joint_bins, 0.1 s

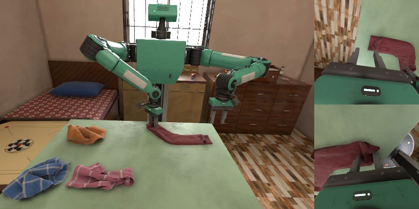R joints 102 13 -129 119 -98 52 -26, 411 -33 795, 0 1 -100, -76 -65 -1, 37. L joints 85 58 -91 111 85 -85 58, 540 295 904, 1 -1 -100, 9 -100 1, 45. Torso joints 602. Base. Camera 1306 -35 1320, -92 2 -40, 0 100 4

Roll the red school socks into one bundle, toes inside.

128 127 128 128 127 128 129 63 128 128 128 128 128 128 128 104 128 128 128 128
